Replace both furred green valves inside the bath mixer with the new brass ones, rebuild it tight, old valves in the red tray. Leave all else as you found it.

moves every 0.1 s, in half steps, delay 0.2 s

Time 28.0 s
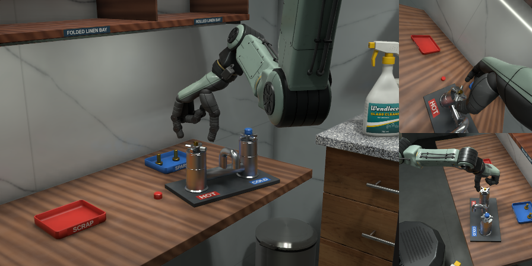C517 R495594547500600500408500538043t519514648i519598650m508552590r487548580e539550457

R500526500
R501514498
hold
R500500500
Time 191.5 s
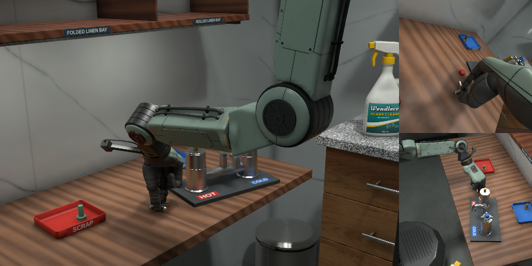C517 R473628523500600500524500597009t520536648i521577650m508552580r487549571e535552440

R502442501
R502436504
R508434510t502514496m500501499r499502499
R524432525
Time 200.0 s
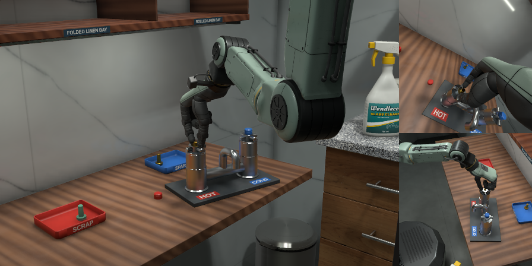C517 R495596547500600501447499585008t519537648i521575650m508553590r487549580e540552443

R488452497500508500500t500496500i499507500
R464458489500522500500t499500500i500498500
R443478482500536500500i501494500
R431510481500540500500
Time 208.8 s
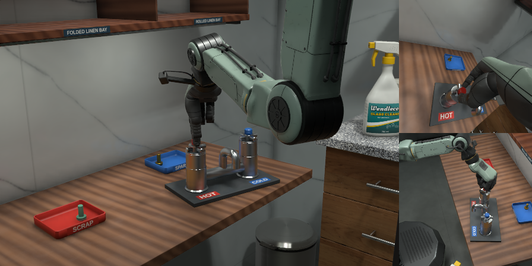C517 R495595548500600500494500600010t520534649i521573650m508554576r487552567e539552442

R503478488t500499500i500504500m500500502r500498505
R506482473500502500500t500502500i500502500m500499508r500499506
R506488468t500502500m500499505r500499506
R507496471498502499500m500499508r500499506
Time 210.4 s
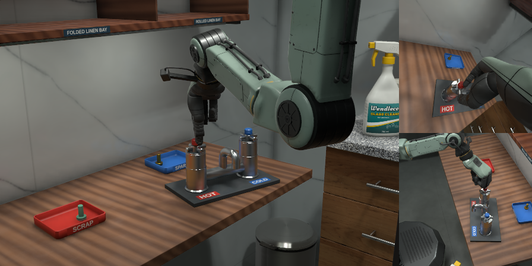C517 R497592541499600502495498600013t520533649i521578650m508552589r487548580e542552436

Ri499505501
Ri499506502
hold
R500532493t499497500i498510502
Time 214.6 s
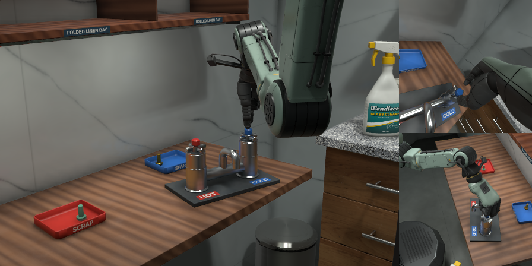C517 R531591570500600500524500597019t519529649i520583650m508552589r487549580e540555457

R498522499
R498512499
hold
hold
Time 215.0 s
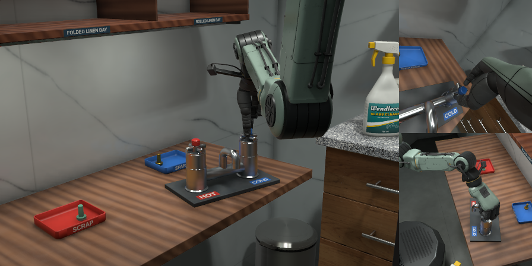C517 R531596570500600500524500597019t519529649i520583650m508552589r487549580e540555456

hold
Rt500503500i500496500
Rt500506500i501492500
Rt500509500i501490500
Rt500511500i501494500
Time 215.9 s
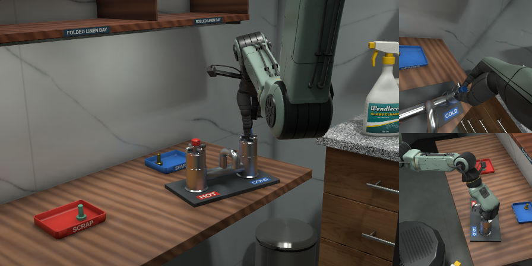C517 R531596570500600500524500597007t519538649i521576651m508552589r487549580e540555456

Rt507546475m500500496r500500496
Rt507547474i511451470m500500496r500500497
Rm500500496r500500497
Rm500500496r500501497
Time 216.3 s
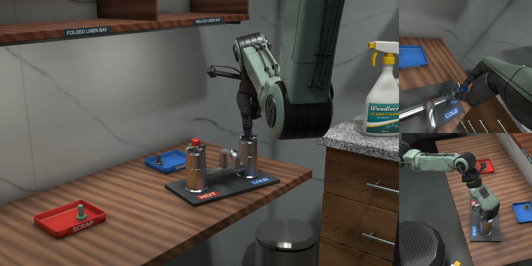C517 R531597570500600500524500597003t520541648i521574650m508553585r487549575e540555456

Rt506545475m500500496r500501497
hold
Rm500500497r500501497
R502490501
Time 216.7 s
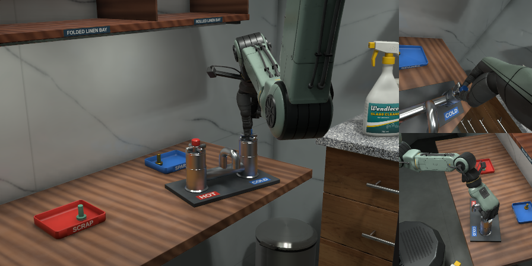C517 R530597570500600500524500597003t520541647i521574650m508553579r487550571e540555455

R502482501i511449470m500501498r500501497
R502480501500498500500
R500484500
hold
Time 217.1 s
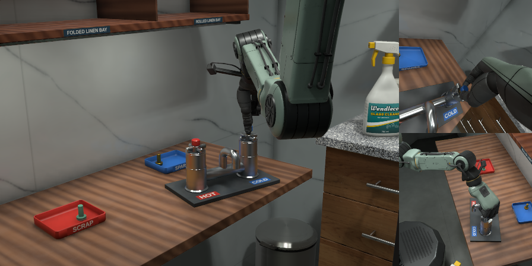C517 R531594570500600500524500597002t517543647i521575650m508553577r487551568e540555456

R498498499t512542477i511448469m500500499r500501500
hold
R500500500
R502498501t512540479i510451472
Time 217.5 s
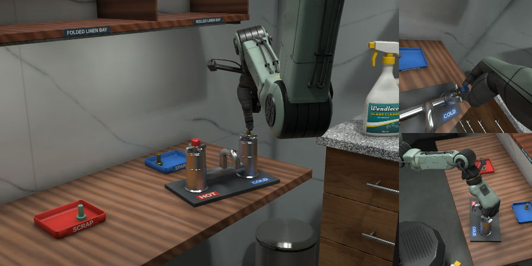C517 R531593570500600500523500597002t514544646i522575650m508554576r487551567e540555456

R503484502500498500500t511534484i509456478m500501499r500501499
R507470504500492500500t510528488i507462483
R515474510500480500500t507522492i505469488m500501498r500501498
R523488515500472500500t503516495i504476492m500500499
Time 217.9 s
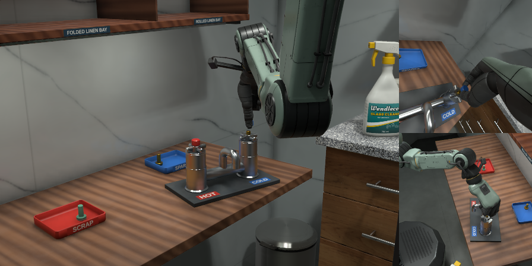C517 R531590570500600500521500598003t519542647i521575650m508554575r486552567e540555457

R527498517500468500500t501513496i501481494r500499500
R528506519500464500500t503513496i497483494m500500501
R528520519500464500500t504512497i501486496
R528536519500466500500t503511497i502488496m500500501r500500501
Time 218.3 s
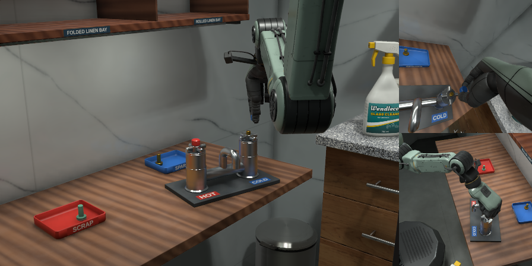C517 R536588573500600500499500600006t520538648i521573650m508555574r487552566e542554460

R528554519502466501500t502511497
R528566519502464501500t501510497i502489496
R528572519500464500500i501490497
R528574516500466500500
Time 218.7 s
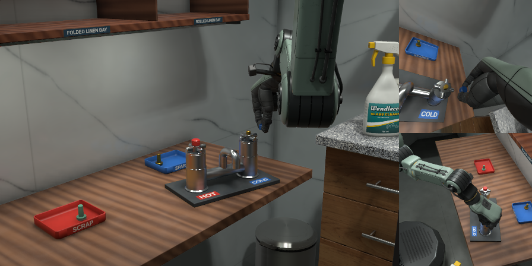C517 R542598578500600500472500596007t522538648i521573650m508555575r486552567e546553465

R522574514502472501500t500510498
R517574511502480501500
R509568504501490498500
R503558499
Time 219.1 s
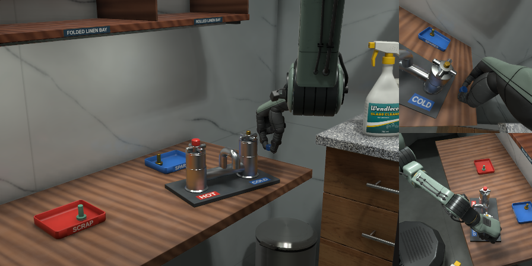C517 R548614581499600500450500587007t521537648i521573650m508555575r486552567e550549473

R498542499
R498528499
R500520500
R500516500
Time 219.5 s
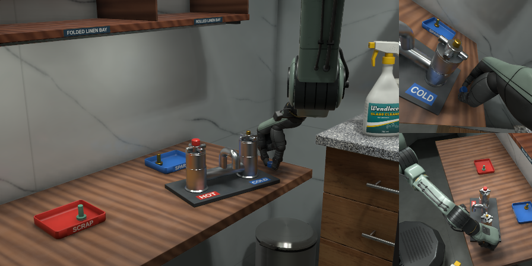C517 R549626582500600500448500585007t521537649i521573650m508555575r486552567e552548477

hold
hold
hold
R500500500500498500500t500505499i501495499
Rt499500500i500499500
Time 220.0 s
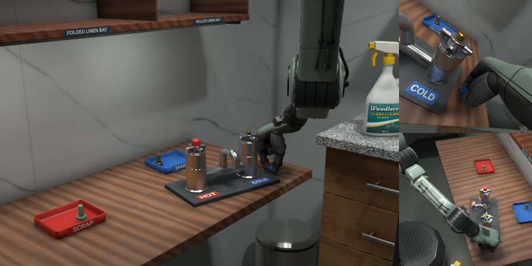C517 R549629582500600500448500585007t521537649i521573650m508555575r486552567e552547478

Rt500499500i500501500
R500500500500498500500
Rt501500500i500501500
Rt501499500i500502500
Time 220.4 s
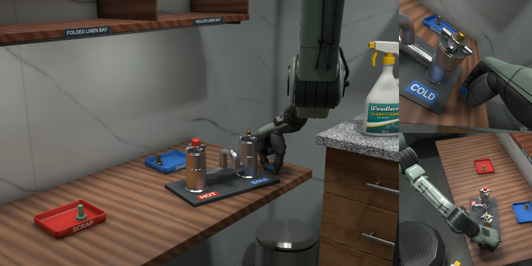C517 R549629582500600500447500585009t520535649i521573650m508555575r486552567e552547478

Rt500495500i499506500m500500501r500500501
Rt499494500i498508500m500500502r500498505
Rt499496500i499508500m500499506r500499506
Ri499506500m500498510r500499506
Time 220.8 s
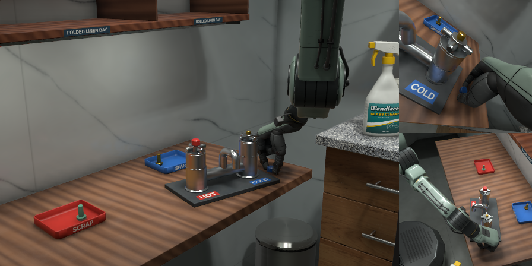C517 R549629582500600500447500584012t521534649i521576650m508555575r486552567e552547478

R500498500t499501500m500499506r500499506
R500482500t499497500i499503500m500498505r500499505
R498464499t500494500i500504500m499499504r500498505
R498450499t500490500i500507500r500499503
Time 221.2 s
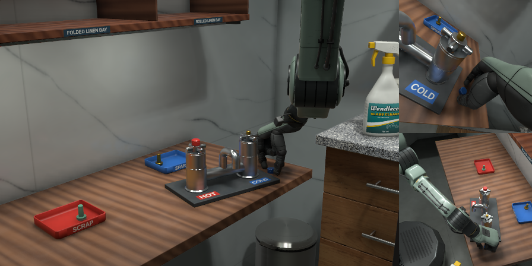C517 R549629582500600500447500585020t520530649i520585650m509553584r487550575e552547478

R498442496t500489500i500509500m500500503
R485432490t500489500i500510500m500501502
R472426481
R458424473
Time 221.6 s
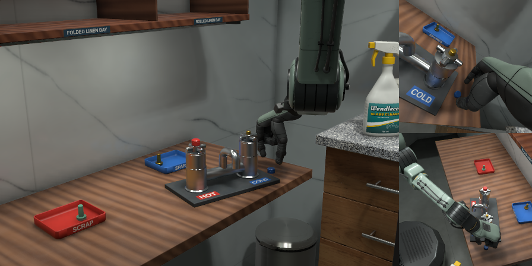C517 R548618582500600500447500585032t520521649i520592650m508552588r487548580e551548475

R451422468
R448424466499502502500
R450432470
R460452477
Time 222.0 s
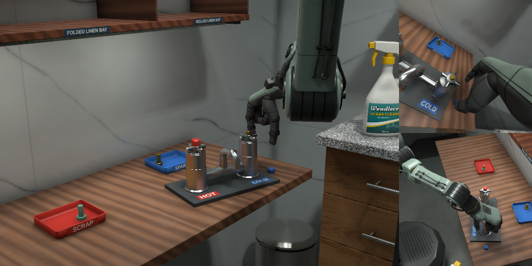C517 R540601576500600501447500585042t520514649i520598650m508552589r487548580e548551468

R472474481
R483488489
hold
hold
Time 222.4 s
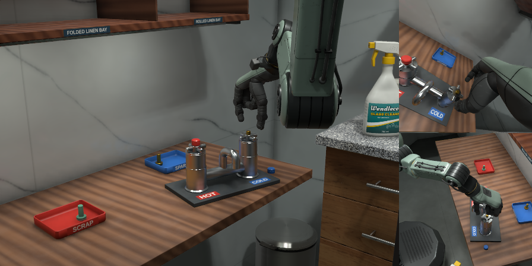C517 R531590570500600501448499585043t520514649i520599650m508552589r487548580e545553464

hold
hold
hold
hold
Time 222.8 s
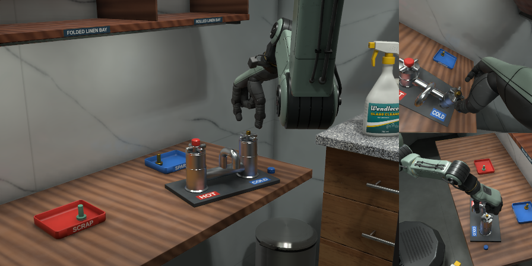C517 R531589570500600500447500585043t520514649i520599650m508552589r487548580e545553464

R500514500500496500500
R500530500500492500500
R500536500500494500500
R498534499500496500500
R498530499
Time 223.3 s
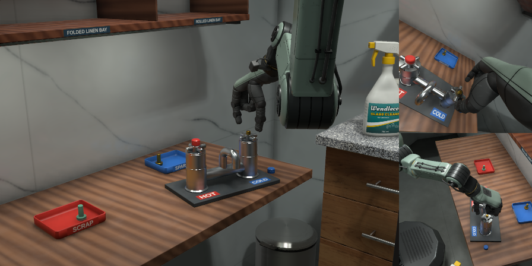C517 R530593570500600500445500583043t520514649i520599650m508552589r487548580e545553464

R498526499
R500516500
hold
hold
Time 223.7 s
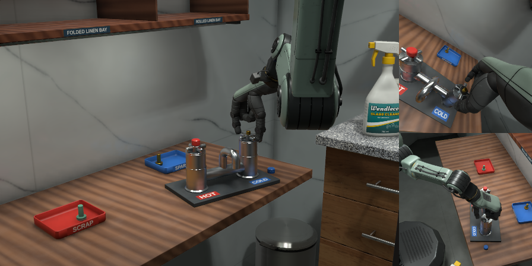C517 R530599570500600500443500582043t520514649i520599650m508552589r487548580e545553463

hold
Rt500505500i500497500
Rt500507500i500495500
hold
Rt500500499i500495500
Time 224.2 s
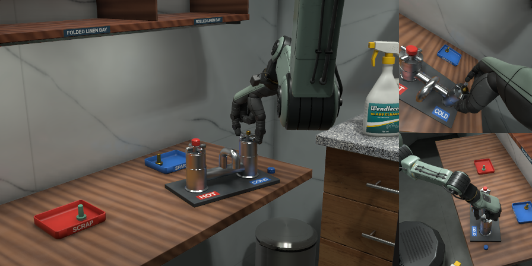C517 R530600570500600500443500582042t520515649i520598650m508552589r487548580e545553463

Ri500495500
Ri500499500
Rt500513499i501489499m500500499r500500499
Rt502526496i503477495m500500496r500500496
Rt502535492i504468491
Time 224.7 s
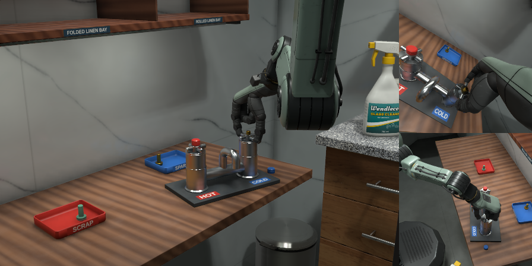C517 R530600570500600500443500582036t520517648i520593650m508552589r487548580e545553463

Rm500500496r500500496
Rt503534492i505467491m500500496r500500497
Rm500500496r500500497
Rm500500496r500501497
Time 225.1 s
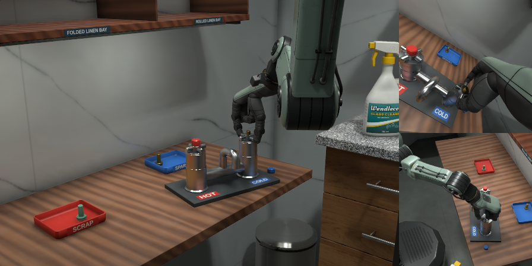C517 R530600570500600500443500582032t519520648i519591650m508552585r487549576e545553463

hold
Rm500500496r500501497
R498496499
R498490499t503535491m500501497r500501497
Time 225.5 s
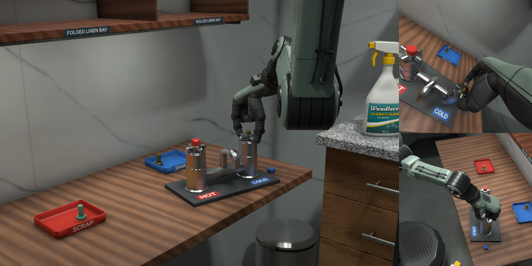C517 R530600570500600500444500583032t520520649i521591650m508553580r487549572e545553463

R500484500
R500478500
R500472500m500501499r500501499
R500472500
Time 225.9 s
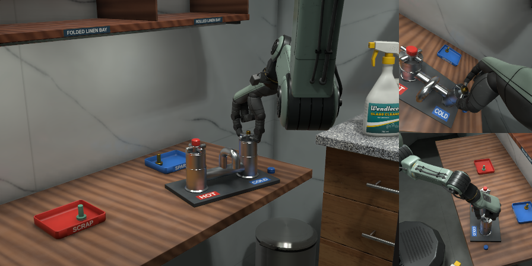C517 R530600570500600500443500583033t519520649i521591650m508553577r487550569e545553463

R500466500
R498466499
R498474499
hold
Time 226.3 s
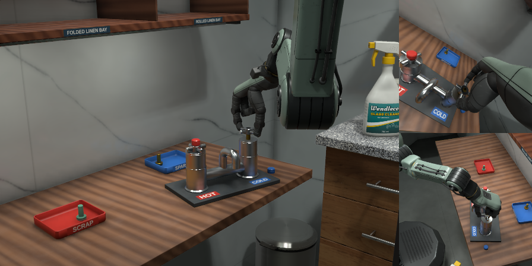C517 R530595570500600500443500582033t519520649i521591650m508554576r487551568e545553463

R500506500
hold
R501502498t505534491
hold
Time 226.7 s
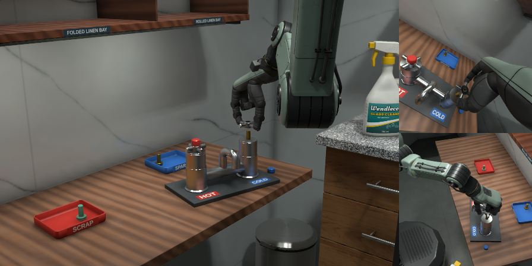C517 R530592570500600500443500582033t519520649i521591650m508554576r487551568e545553464

hold
R501498498
hold
hold
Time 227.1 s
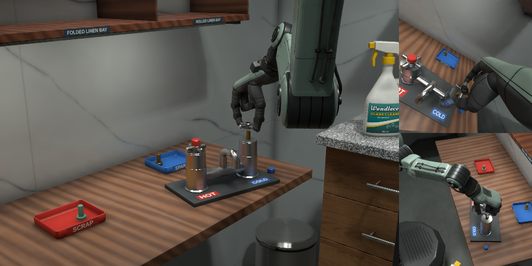C517 R530592570500600500443500582033t521521649i521591650m508554576r487551568e545553464

R490498515t502532493i503469492
R479496532t502528494i503473494
R464494551498502499500t501526495i502475495
R456502564498504499500t501524495i502477495
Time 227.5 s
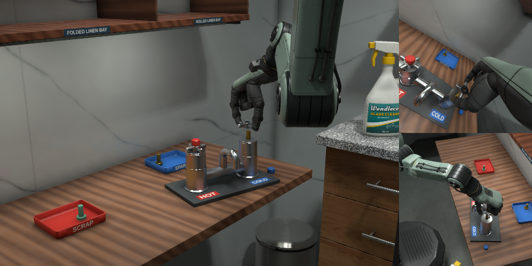C517 R529592572500600500443500582033t521520649i520591650m508554576r487551568e545553465

R457530563500504500500t501522496i502478496
R463560552503504499500t501521496i503479496
R468574546i503480496
R470576542502502501500t501520497
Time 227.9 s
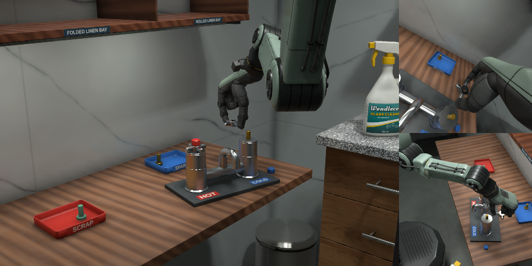C517 R520596585500600499445501584034t521520649i519591650m508554576r487551568e542548477

R472574539502502501500t500520497
R476570537
R480564530503504499500t500520497i502482497
R487560520i503482497
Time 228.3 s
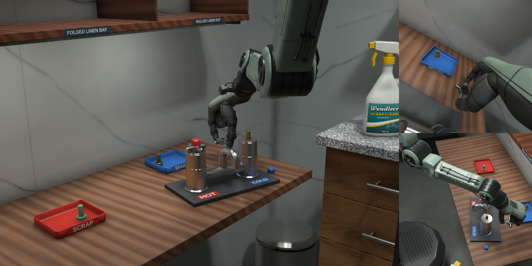C517 R513613595500600499446501584034t520520649i519591650m508554576r487551568e540543486

R492554509
R498538503
R500524500
R503516499
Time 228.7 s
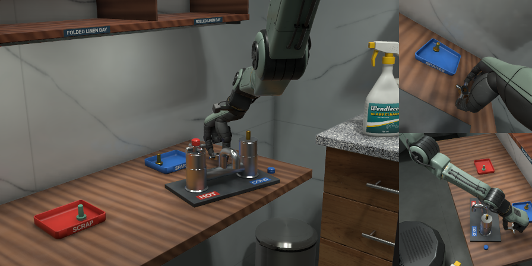C517 R511625599501600499448501585034t520520649i520591650m508554576r487551568e537537495

R501512498
hold
hold
hold
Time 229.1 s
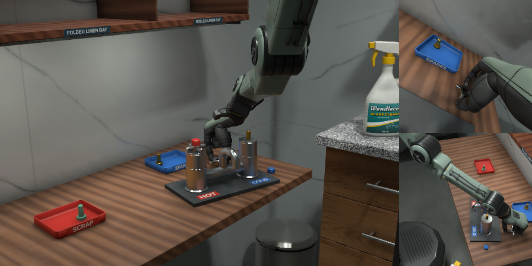C517 R511629599500600500448501585034t520520649i520591650m508554576r487551568e537535498

R500500500
hold
Rt501511499i501490499
Rt500501500i500499500
R500500500500498500500t500499500i500501500
hold
R500500500500498500500i500501500
Rt500499500i500501500
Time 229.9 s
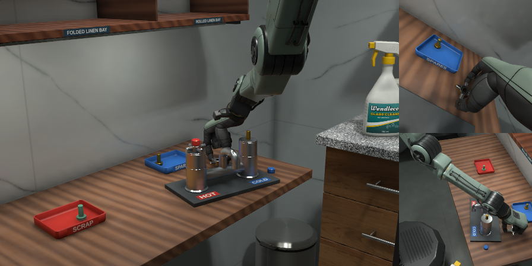C517 R511629599500600500447500585037t520518649i520592650m508554576r487551568e537535498

R500494500t500496500i500504500
R500482500t500495500i500506500m500499506r500498505
R500472500500502500500t500497500i500504500m500498509r500497508
R500472500m500498509r500497508
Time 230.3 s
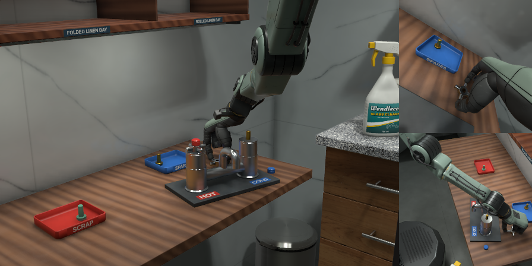C517 R511628599500600500447500585040t519515649i520595650m508554576r487551568e537535498

R499480497m500500507r500499507
R500490500t500501500m500500505
R500498500
Rm500500502r500500501
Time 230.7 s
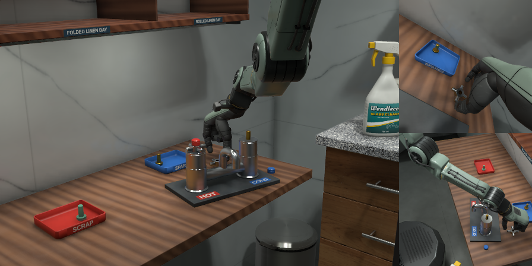C517 R511622599500600500447500585043t520513649i520598650m508552587r487548578e538538494

hold
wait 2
R499500502
hold
hold
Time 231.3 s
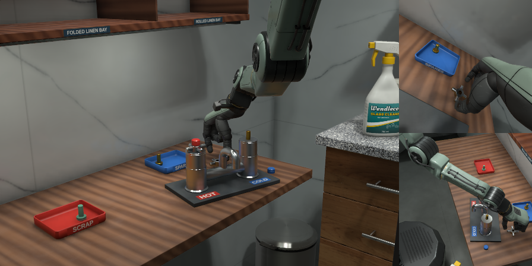C517 R511622599500600500447500585042t520514649i520598650m508552590r487548579e538538494

hold
Rt500499500i500501500
Rt500494501i502507501m499501511
Rt500485501i506517501m498510535
Rt500478499i507519500m499542554
Rt500480498i507516499m501570546
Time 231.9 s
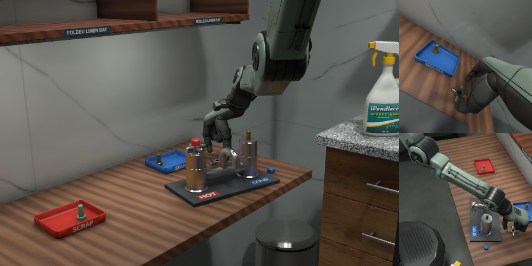C517 R511622599500600500447500585045t520512649i520600650m508552592r487548579e538537495

Ri506511498m502553523
Rm502532504
Rm501512499
hold
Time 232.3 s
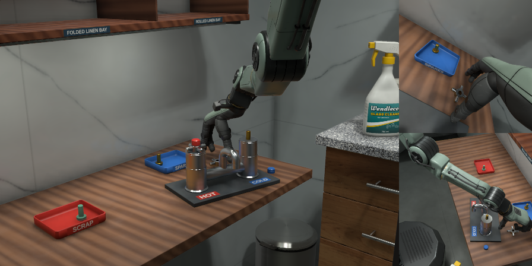C517 R511622599500600500447500585111t519488648i529623650m507613650r487548579e538537495

Rm500504500
hold
hold
R498482499t500505501i500500499m500498500
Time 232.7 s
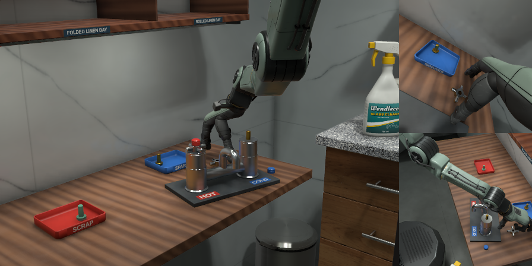C517 R511622599500600500447500585115t519487648i531622650m508626650r487548579e538537495

R498462499t500509501i500497500m500495500
R501450498500502500500t500511501i500494500m500492500
R503444495t500511500i500494499m500490500
R510438485500504500500t500510500m500489500
